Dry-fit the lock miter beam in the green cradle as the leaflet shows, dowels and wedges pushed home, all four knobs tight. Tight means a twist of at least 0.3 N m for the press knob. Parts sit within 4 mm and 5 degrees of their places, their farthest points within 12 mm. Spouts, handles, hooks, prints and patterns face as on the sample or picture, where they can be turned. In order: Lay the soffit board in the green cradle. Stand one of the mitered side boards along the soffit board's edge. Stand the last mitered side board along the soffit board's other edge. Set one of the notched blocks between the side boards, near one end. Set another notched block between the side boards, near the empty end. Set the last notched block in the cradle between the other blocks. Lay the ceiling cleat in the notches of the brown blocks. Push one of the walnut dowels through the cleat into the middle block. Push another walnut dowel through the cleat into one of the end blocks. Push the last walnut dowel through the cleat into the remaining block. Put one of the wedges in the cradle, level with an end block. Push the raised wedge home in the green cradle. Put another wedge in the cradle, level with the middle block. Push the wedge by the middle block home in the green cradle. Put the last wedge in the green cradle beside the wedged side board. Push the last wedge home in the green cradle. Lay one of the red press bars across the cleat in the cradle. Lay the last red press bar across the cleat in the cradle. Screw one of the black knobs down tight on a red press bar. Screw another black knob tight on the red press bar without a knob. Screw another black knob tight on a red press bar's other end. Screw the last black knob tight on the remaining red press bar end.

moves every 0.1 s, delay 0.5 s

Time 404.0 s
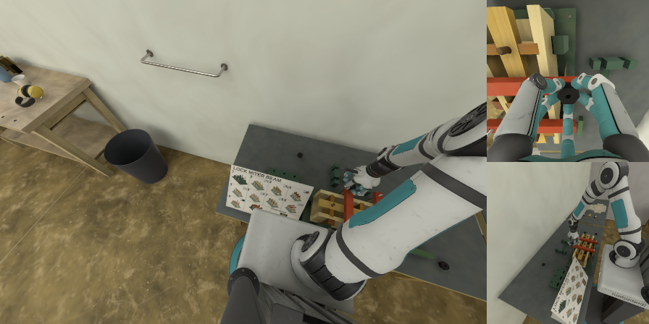C560 R626686323499600499599501511030t500478646i522493646m514519646r487519646l479493646e584542280

R500498499499553500500t501524485i465509474m476471472r523473476l532510478
R500498499499553500500t500511495i484504492m488487491r511488492l514505493
R500498498499554500500t500499500i499500500m499500500r501500500l501500500
R500498498500554499500i501500500m500501500r500501500l500500499
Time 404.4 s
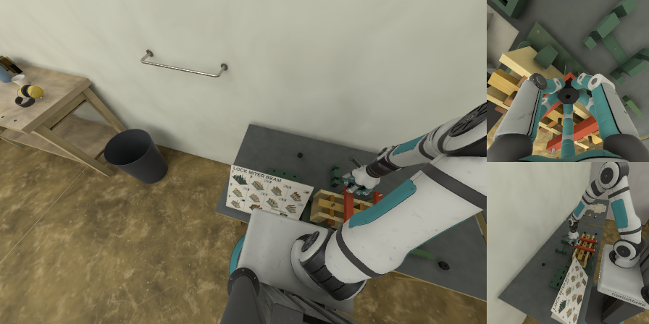C560 R627686323499600500578500437030t500478646i522493646m514519646r487519646l479493646e584542280

R500499498500553499500l500500499
R500499499499540500500t500500499i500500499m500500499r500500499l500500499
R500499499499519500500t500499499i501500499m501501499r500501499l499500499
Rt500494499i505499499m503505499r497505499l495498499
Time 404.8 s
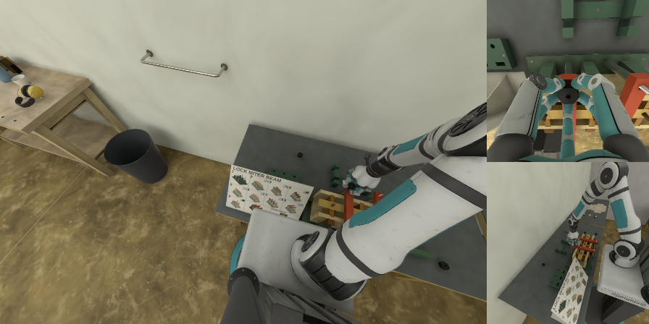C560 R627686323499600499510499401031t500478646i522493646m514519646r486519646l479493646e584542280

Rt500493500i506498500m503506500r496506500l493498500
Rm502504500r497504500l494498500
Rt500498501i502499501m501501501r499501501l497499501
R500500499501486501500
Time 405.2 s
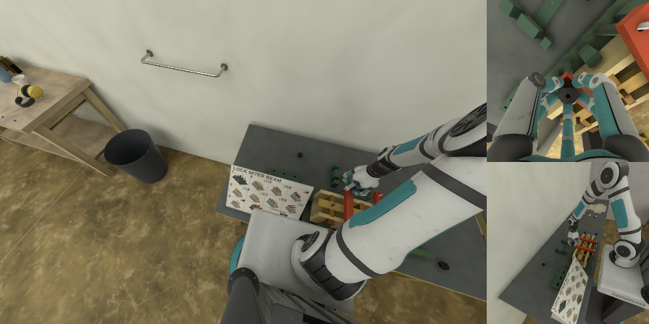C560 R627686323499600499448499415035t500475647i524492646m516520647r485521646l477492646e584542280

R499500499501465501500
R499500499501451500500
R500499499500447500500
R500499498500446500500
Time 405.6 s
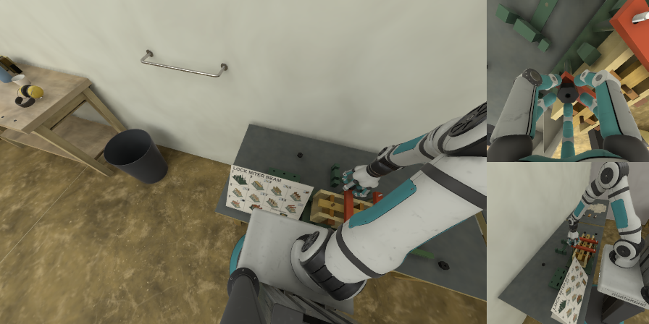C560 R627686323499600499447499415047t500469646i529491646m518525646r482526646l471491646e584542280

R500499499501446500500
R500499499501447501500
R500499499501447501500
R500499499501446500500
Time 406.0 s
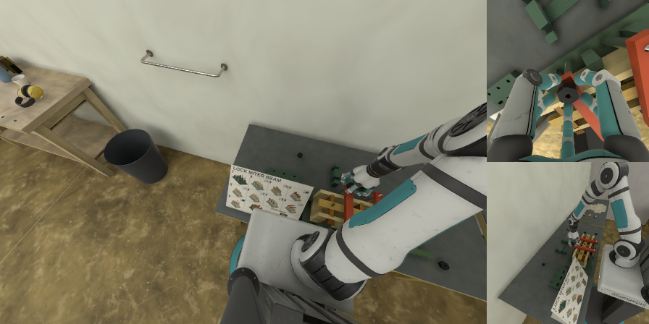C560 R627686323499600499497499400046t500469647i529491647m519525647r482525647l470490647e584542280

R499499499501446500500
R499499498500446500500
R500500498500447501500
R500500499500447501500
